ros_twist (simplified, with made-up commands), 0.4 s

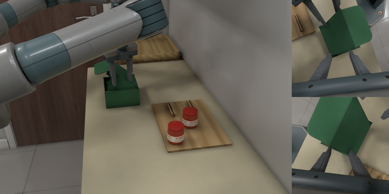R 568 93 948, 7 20 -98, 100 -2 7, 58. L 631 230 1001, -10 -19 -98, -85 53 -2, 58. Base. Camera 144 -930 1455, 41 78 -47, 88 -47 -2

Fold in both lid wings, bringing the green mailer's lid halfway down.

right_twist: {linear: {x: -0.131, y: -0.031, z: 0.092}, angular: {x: -0.18, y: 0.01, z: -0.24}}
right_gripper: {position: 0.015}
left_twist: {linear: {x: -0.020, y: -0.065, z: -0.049}, angular: {x: 0.12, y: 0.25, z: 0.42}}
left_gripper: {position: 0.058}
cmd_vel: {linear: {x: 0.000, y: 0.000}, angular: {z: 0.002}}
